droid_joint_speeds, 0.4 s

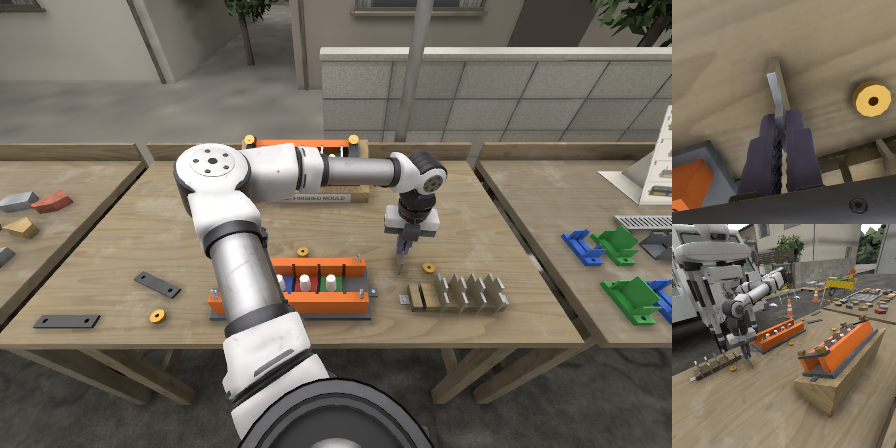R joints -34 106 97 111 78 79 -68, 673 -166 63, 0 0 -100, -12 -99 0, 6. Torso joints 598. Base. Head 0 45. Camera 251 0 572, 71 0 -71, 0 -100 0

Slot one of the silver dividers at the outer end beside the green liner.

[-0.03, 0.05, -0.07, 0.00, -0.06, 0.04, 0.02, 1.00, 0.000, 0.000, 0.000, 0.000, 0.00, 0.00]
